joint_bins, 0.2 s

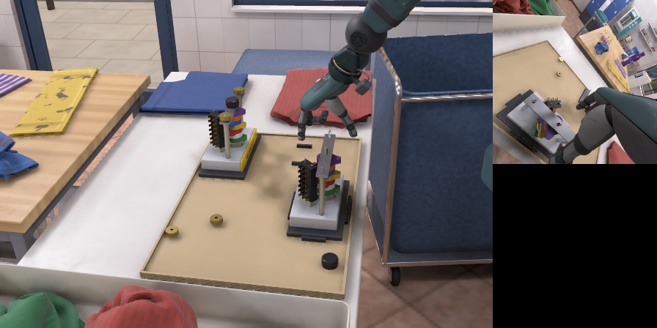R joints 60 13 129 11 -20, 280 -373 197, -25 2 -97, 71 -68 -19, 64, tips 17 -6 124, 15 102 125, 6 44 74. Torso joints 695. Base. Camera 932 547 805, -38 -77 -52, -88 48 -5

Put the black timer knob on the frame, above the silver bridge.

128 128 128 128 128 188 127 127 128 128 131 127 128 128 128 128 128 128 128
